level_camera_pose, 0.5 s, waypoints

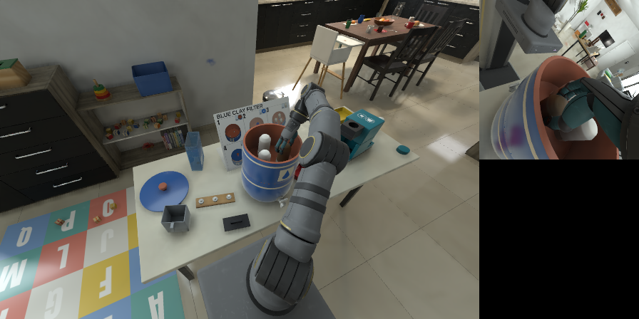R 180 521 528, -1 100 1, -76 0 -65, 40, tips 15 14 104, 19 67 105, 4 66 105. Base. Head -25 48. Camera 780, 0 74 67, 100 0 0
R545630382499600501424500435040t500500500i500500500m500500500 B500500500 E500500

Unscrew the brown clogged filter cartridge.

R545630382500600500407500464047t500496500i501504500m500504501
